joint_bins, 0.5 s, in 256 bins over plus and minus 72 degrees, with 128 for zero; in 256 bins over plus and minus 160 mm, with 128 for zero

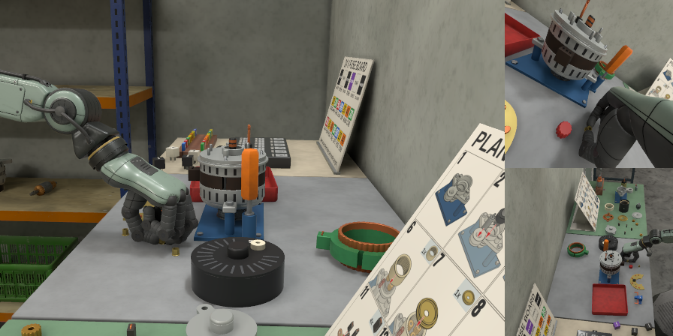R joints 32 -9 88 -7 -39 11, 454 -228 -2, 4 -3 -100, 78 -62 5, 1, tips 22 40 129, 25 66 131, 8 53 78, -13 51 70. Torso joints 817. Base. Camera 238 -950 323, 45 86 -25, 89 -46 2

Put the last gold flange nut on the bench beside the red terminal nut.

128 128 128 128 128 128 31 128 121 128 127 136 127 128 128 134 128 126 134 128 128 128 128
